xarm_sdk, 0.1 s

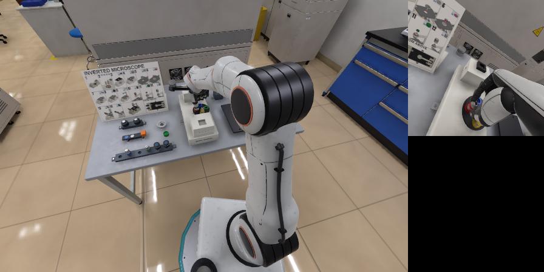R 681 268 832, 0 -1 -100, 100 8 0, 5, tips 14 47 177, 28 85 178, 10 64 99, -14 59 89, -31 58 80. Base. Camera 15 164 1434, 59 5 -80, 9 -100 0
arm.set_servo_cartesian([681.0, 267.7, 832.1, 179.9, 0.6, 94.6])
arm.set_gripper_position(33)
arm.move_thumb(13.7, 47.5, 176.9)
arm.move_index(28.3, 84.5, 178.4)
arm.move_middle(9.7, 63.7, 99.0)
arm.move_ring(-13.6, 59.0, 88.7)
arm.move_little(-30.6, 57.7, 79.5)
base.move(0.0, 0.0, 0.0)

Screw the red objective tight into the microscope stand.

arm.set_servo_cartesian([680.8, 267.9, 832.6, 179.8, 0.6, 94.6])
arm.set_gripper_position(0)
arm.move_thumb(22.6, 51.5, 175.9)
arm.move_index(23.7, 80.5, 177.2)
arm.move_middle(9.7, 63.6, 99.0)
arm.move_ring(-13.7, 59.0, 89.0)
arm.move_little(-30.2, 57.7, 79.5)
